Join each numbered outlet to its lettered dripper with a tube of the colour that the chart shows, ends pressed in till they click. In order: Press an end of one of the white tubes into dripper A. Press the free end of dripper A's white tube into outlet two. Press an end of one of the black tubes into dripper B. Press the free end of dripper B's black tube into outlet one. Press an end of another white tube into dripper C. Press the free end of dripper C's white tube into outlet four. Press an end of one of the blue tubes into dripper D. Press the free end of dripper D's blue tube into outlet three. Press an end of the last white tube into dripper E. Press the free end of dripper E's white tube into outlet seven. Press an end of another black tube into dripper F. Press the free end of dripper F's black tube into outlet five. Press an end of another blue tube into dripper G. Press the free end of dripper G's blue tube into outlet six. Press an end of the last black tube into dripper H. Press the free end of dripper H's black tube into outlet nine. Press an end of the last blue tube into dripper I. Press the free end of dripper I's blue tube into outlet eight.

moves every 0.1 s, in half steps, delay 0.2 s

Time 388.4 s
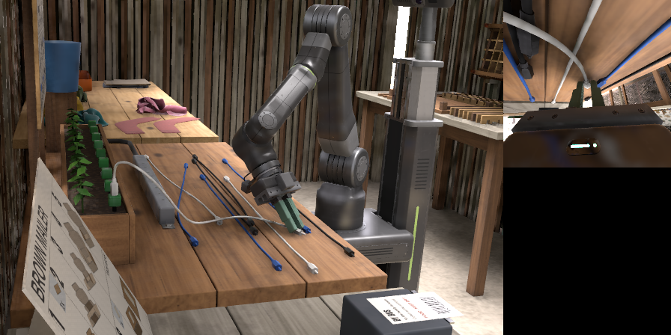C515 R531622565548575455569500573014e550511641

R484424518518468527500
R469414528523460538500
R453410538525454544500
R435416548521452546500
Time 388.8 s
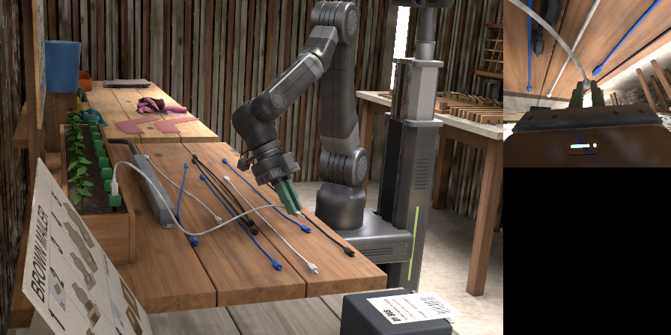C515 R529608568542586471555501584014e556508647

R418428554517452547500
R407444559511452549500
R399460558508452552500
R392476558504452552500
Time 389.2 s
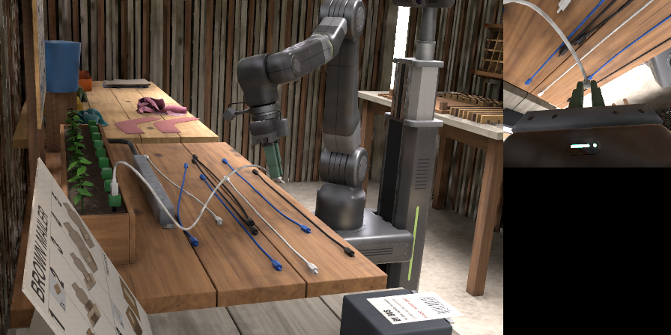C515 R514591578516599494522502597014e560506652

R388488555500450553500
R387500553494450553500
R388508549489452552500
R390520540485452549500
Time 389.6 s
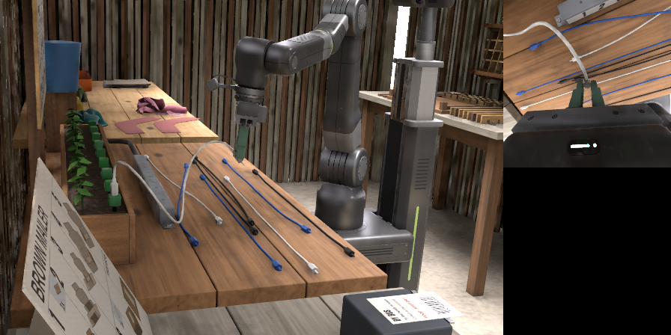C515 R488587591476597493481503598014e562504660

R395528533480452548500
R403536525477454544500
R415538516476458538500
R434536507480466529500
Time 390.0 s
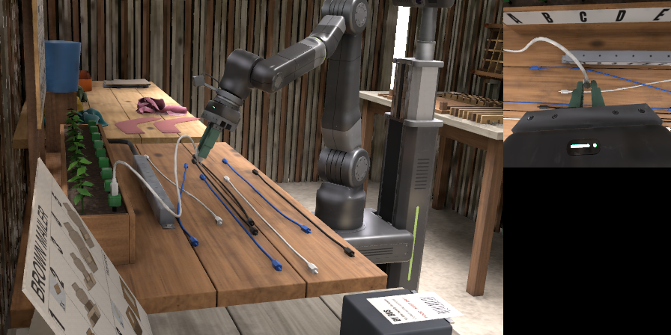C515 R468591597454584472452503587014e561504664

R451530503485476522500
R459534499491488514500
R462538496496496507500
R472534492
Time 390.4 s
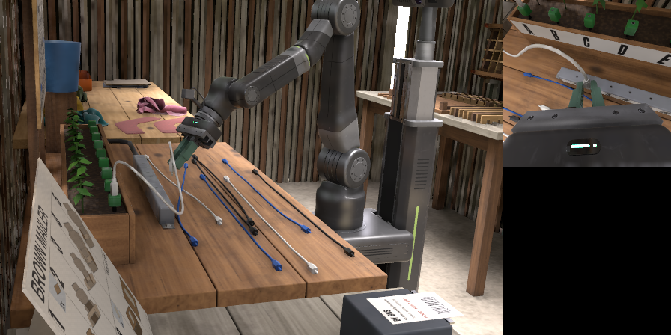C515 R455599598448569450433502574014e553505660

R484522493
R495510497
hold
hold
